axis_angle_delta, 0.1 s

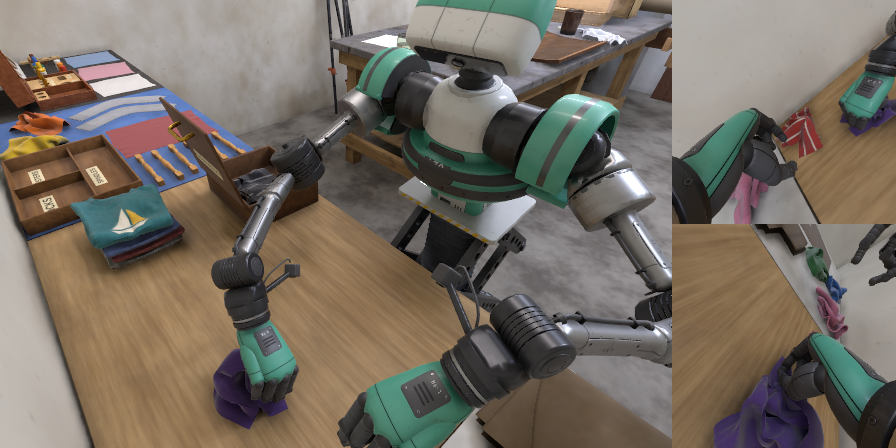R 619 72 13, 24 0 -97, -4 100 -1, 0, tips 13 44 121, 17 52 123, 7 44 67, -10 41 60, -21 40 54. L 591 263 165, 20 -20 -96, -93 27 -25, 21, tips 15 -23 124, 15 -73 126, 6 -44 74, -10 -40 66, -22 -39 60. Base. Camera 749 384 641, -51 -59 -63, -75 66 0

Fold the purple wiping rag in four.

right position: 0.1 -0.1 -0.3; rotation: 0.23 0.88 -0.42 0.1; thumb: 0.8 3.2 -2.1; index: 0.8 -3.3 -2.2; middle: 0.0 0.0 -0.3; ring: 0.0 0.1 -0.2; little: 0.0 0.0 -0.1
left position: 0.1 0.0 0.0; gripper: 2.1; thumb: 0.0 0.0 0.0; index: 0.0 0.0 0.0; middle: 0.0 0.0 -0.1; ring: 0.0 0.0 0.0; little: 0.0 0.0 -0.1
base: 0.0 0.0 0.0
